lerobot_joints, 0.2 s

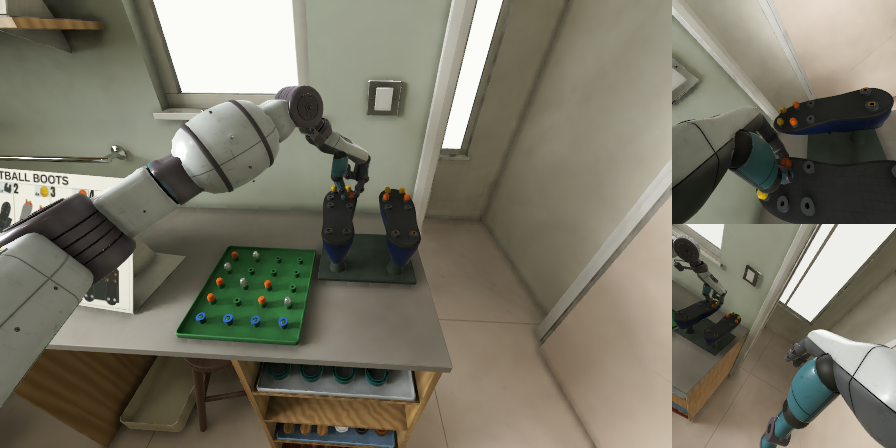R joints 105 82 -17 124 -84 110 -142, 469 -433 469, 0 0 -100, 100 0 0, 119, tips 21 -14 152, 30 130 154, 6 130 155. L joints 109 28 -64 80 84 -71 -14, 864 0 171, 1 -1 -100, -48 88 -1, 2, tips 22 -43 153, 25 -76 155, 9 -56 78. Torso joints 368. Base. Head 3 36. Camera 243 4 514, 81 4 -59, 5 -100 0
{"right_j1.pos": 105.3, "right_j2.pos": 82.2, "right_j3.pos": -17.3, "right_j4.pos": 124.0, "right_j5.pos": -84.5, "right_j6.pos": 109.5, "right_j7.pos": -141.6, "right_grip.pos": 100, "right_thumb_x.pos": 21.3, "right_thumb_y.pos": -13.6, "right_thumb_z.pos": 151.9, "right_index_x.pos": 29.9, "right_index_y.pos": 129.6, "right_index_z.pos": 153.6, "right_middle_x.pos": 5.7, "right_middle_y.pos": 130.3, "right_middle_z.pos": 154.5, "left_j1.pos": 108.8, "left_j2.pos": 27.6, "left_j3.pos": -63.6, "left_j4.pos": 80.5, "left_j5.pos": 83.5, "left_j6.pos": -70.8, "left_j7.pos": -13.9, "left_grip.pos": 2, "left_thumb_x.pos": 21.7, "left_thumb_y.pos": -43.2, "left_thumb_z.pos": 153.0, "left_index_x.pos": 24.7, "left_index_y.pos": -75.6, "left_index_z.pos": 155.2, "left_middle_x.pos": 8.9, "left_middle_y.pos": -55.5, "left_middle_z.pos": 78.3, "t1.pos": 368.4, "forward.pos": 0.0, "left.pos": 0.0, "turn_left.pos": 0.0, "pan.pos": 3.0, "tilt.pos": 36.0}

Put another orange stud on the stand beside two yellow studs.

{"right_j1.pos": 105.3, "right_j2.pos": 82.1, "right_j3.pos": -17.3, "right_j4.pos": 123.9, "right_j5.pos": -84.5, "right_j6.pos": 109.6, "right_j7.pos": -141.6, "right_grip.pos": 100, "right_thumb_x.pos": 21.2, "right_thumb_y.pos": -13.5, "right_thumb_z.pos": 151.9, "right_index_x.pos": 30.0, "right_index_y.pos": 129.5, "right_index_z.pos": 153.6, "right_middle_x.pos": 5.7, "right_middle_y.pos": 130.2, "right_middle_z.pos": 154.5, "left_j1.pos": 108.8, "left_j2.pos": 27.6, "left_j3.pos": -63.6, "left_j4.pos": 80.5, "left_j5.pos": 83.5, "left_j6.pos": -70.8, "left_j7.pos": -13.9, "left_grip.pos": 2, "left_thumb_x.pos": 21.6, "left_thumb_y.pos": -43.5, "left_thumb_z.pos": 152.9, "left_index_x.pos": 24.8, "left_index_y.pos": -75.7, "left_index_z.pos": 154.9, "left_middle_x.pos": 8.9, "left_middle_y.pos": -55.6, "left_middle_z.pos": 78.3, "t1.pos": 368.3, "forward.pos": 0.0, "left.pos": 0.0, "turn_left.pos": 0.0, "pan.pos": 3.0, "tilt.pos": 36.0}
